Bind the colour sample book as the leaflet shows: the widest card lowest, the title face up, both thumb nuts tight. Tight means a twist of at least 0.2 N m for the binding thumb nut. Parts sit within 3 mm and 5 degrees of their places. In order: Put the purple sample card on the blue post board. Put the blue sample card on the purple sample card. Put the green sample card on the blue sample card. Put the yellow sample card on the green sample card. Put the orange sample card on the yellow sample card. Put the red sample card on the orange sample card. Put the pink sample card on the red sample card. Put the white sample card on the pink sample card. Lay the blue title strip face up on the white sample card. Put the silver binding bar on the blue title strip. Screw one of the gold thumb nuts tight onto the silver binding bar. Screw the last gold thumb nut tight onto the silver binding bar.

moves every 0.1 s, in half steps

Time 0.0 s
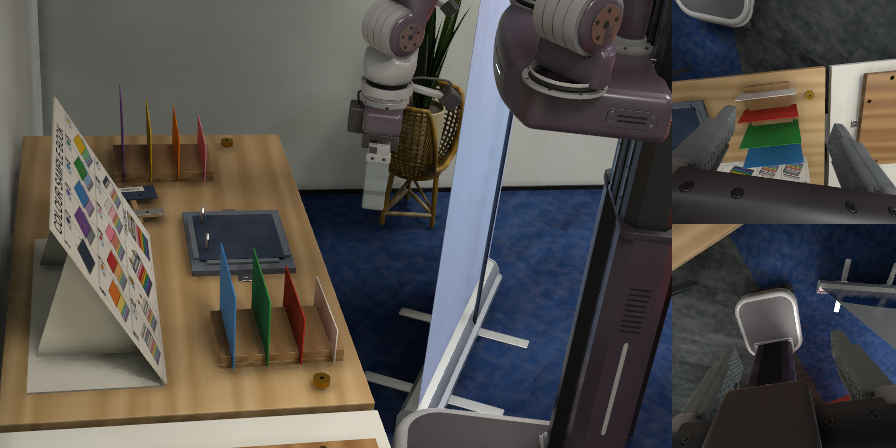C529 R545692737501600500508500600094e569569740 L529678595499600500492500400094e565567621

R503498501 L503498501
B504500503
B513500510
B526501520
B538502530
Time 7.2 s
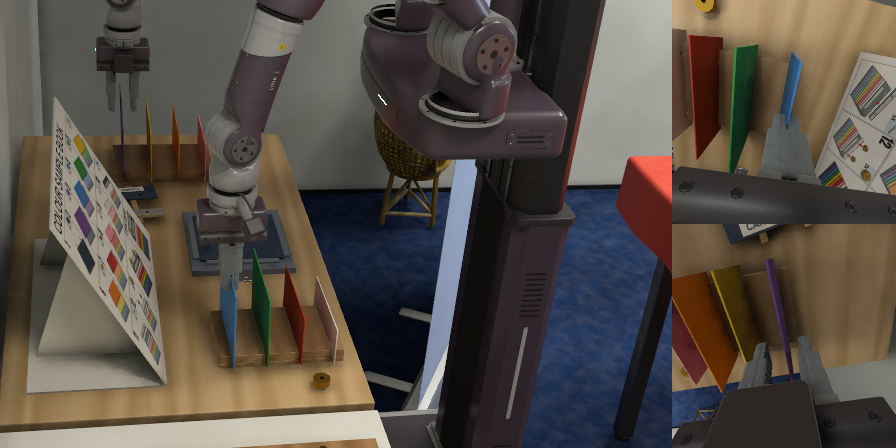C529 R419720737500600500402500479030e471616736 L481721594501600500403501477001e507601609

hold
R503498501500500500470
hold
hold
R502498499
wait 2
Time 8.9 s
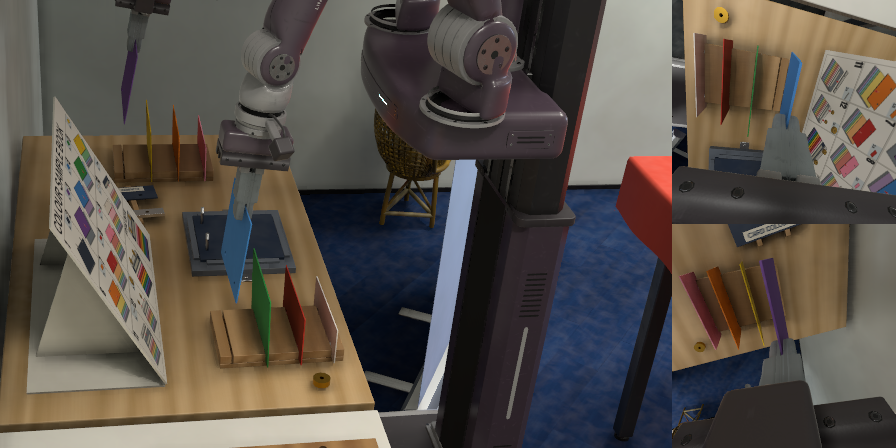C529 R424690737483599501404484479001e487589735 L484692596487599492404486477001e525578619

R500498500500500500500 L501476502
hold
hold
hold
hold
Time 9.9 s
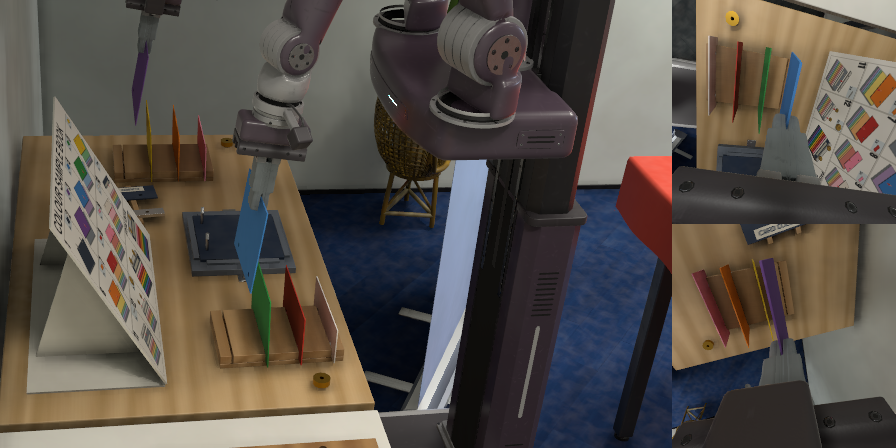C529 R431690739484599501403484479001e494588736 L492689598486599492404485477001e534575622

B449501500
B445501500
B448500500
B456500500
B468501500
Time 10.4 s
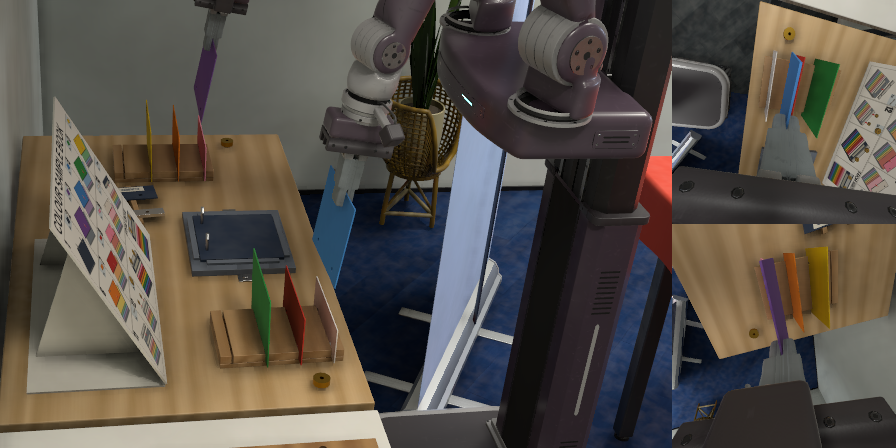C529 R460689744483598501404483479001e521589741 L520688603485599492404484477001e561576627

L493502499 B484501500
hold
hold
hold
hold
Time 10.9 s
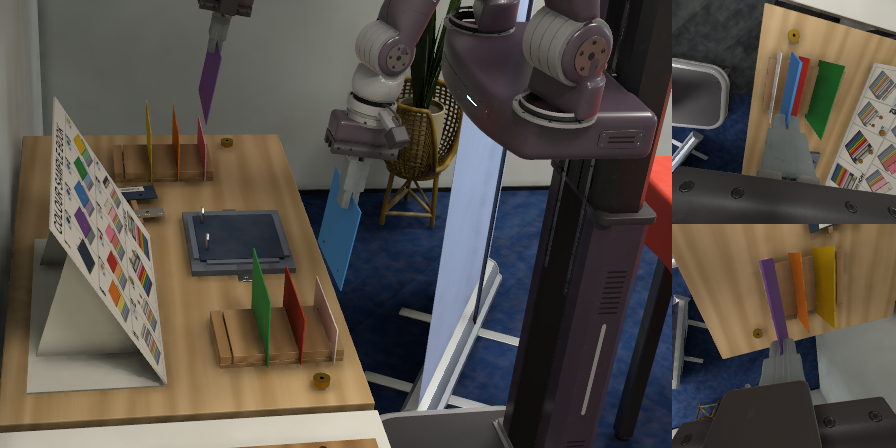C529 R460690744483599501403484479001e525589742 L520689603486599492404484477001e565576628

hold
hold
hold
hold
hold
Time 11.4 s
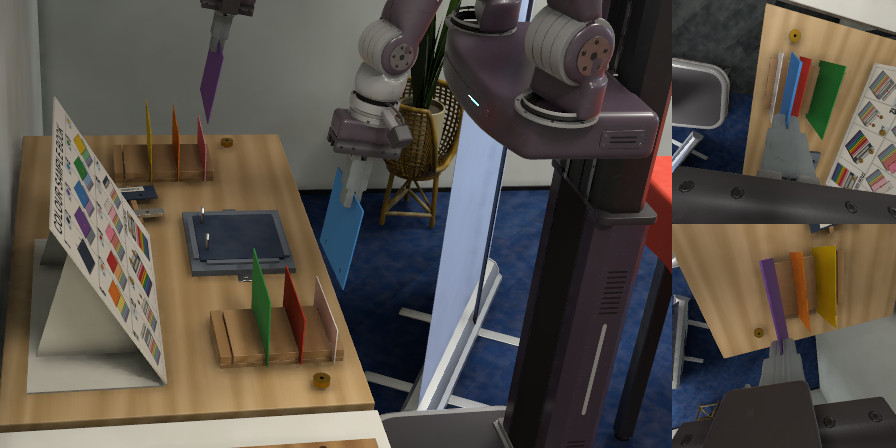C529 R461690744483599501404484479001e525589742 L521689603486599492404484477001e565576628

Re500502500 Le494494496
hold
hold
hold
R504498498 L499498503
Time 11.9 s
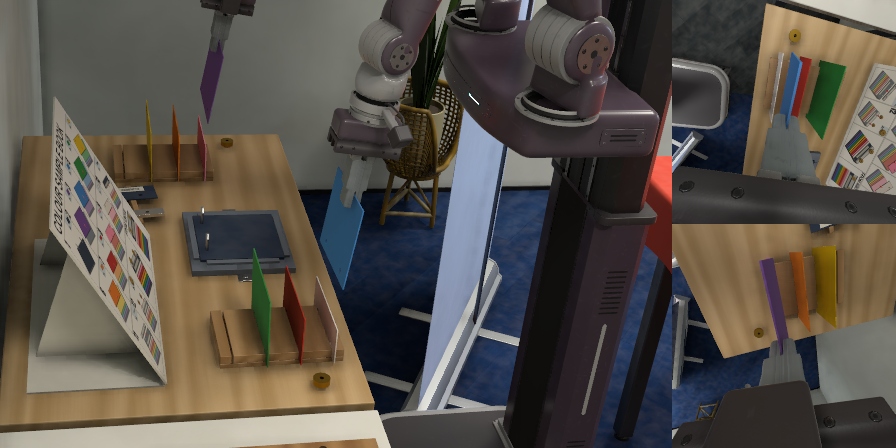C529 R461690744483599501404484479001e525589742 L521689603485599492404484477001e564575627

R508504488499500507500 L487498515497502508500
R513510475496500517500 L471498528494504516500
R520516461496500526500 L453496542493506523500
R527520451494500531500 L442496552493506529500
R528518449491500530500 L442502552496504530500
